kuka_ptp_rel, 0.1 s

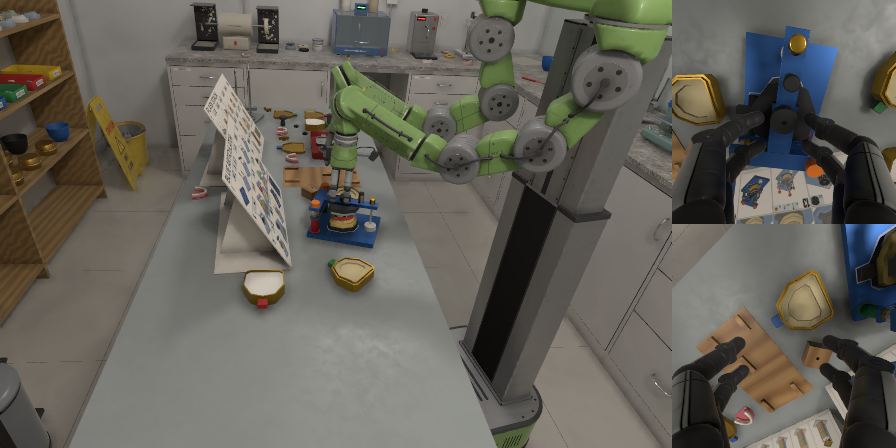R joints 27 -20 65 72 110 160 38, 415 -370 128, 0 0 -100, 71 71 0, 86, tips 19 -51 147, 18 51 147, -18 51 147, -18 -51 146. L joints -42 25 28 58 124 141 56, 476 -156 120, 2 0 -100, 36 93 1, 44, tips 18 30 147, 18 -30 147, -18 -30 147, -18 30 147. Torso joints 789. Base. Camera 811 875 710, -26 -80 -54, -96 27 5

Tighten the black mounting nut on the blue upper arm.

R: GRIP(86.2)
L: PTP_REL {A1 -0.39, A2 0.01, A3 -0.72, A4 1.04, A5 -1.06, A6 -0.08, A7 5.44}
L: GRIP(44.3)
